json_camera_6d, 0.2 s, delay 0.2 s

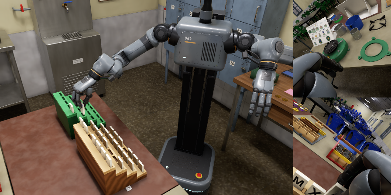R -301 33 1194, -17 89 42, -80 13 -59, 1, tips 16 37 123, 24 55 124, 6 55 124, -13 42 57. L 422 24 1002, -1 83 56, 32 -53 79, 96, tips 17 13 122, 29 -106 123, 6 -107 125, -18 -107 121. Camera 954, 1 -83 -56
{"right": {"position": [-0.301, 0.033, 1.194], "rotation": [0.579, 0.436, -0.689, -0.798, 0.131, -0.588], "gripper": 0.001, "thumb": [0.016, 0.037, 0.123], "index": [0.024, 0.055, 0.124], "middle": [0.006, 0.055, 0.124], "ring": [-0.013, 0.042, 0.057]}, "left": {"position": [0.422, 0.024, 1.002], "rotation": [-0.948, -0.189, 0.257, 0.318, -0.527, 0.788], "gripper": 0.096, "thumb": [0.017, 0.013, 0.122], "index": [0.029, -0.106, 0.123], "middle": [0.006, -0.107, 0.125], "ring": [-0.018, -0.107, 0.121]}}

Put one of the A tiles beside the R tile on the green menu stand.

{"right": {"position": [-0.368, -0.021, 1.250], "rotation": [0.585, 0.432, -0.686, -0.799, 0.160, -0.580], "gripper": 0.000, "thumb": [0.022, 0.071, 0.104], "index": [0.022, 0.036, 0.115], "middle": [0.006, 0.038, 0.115], "ring": [-0.013, 0.041, 0.057]}, "left": {"position": [0.422, 0.024, 1.002], "rotation": [-0.948, -0.187, 0.256, 0.317, -0.527, 0.788], "gripper": 0.096, "thumb": [0.017, 0.013, 0.122], "index": [0.029, -0.106, 0.123], "middle": [0.006, -0.107, 0.125], "ring": [-0.018, -0.107, 0.121]}}
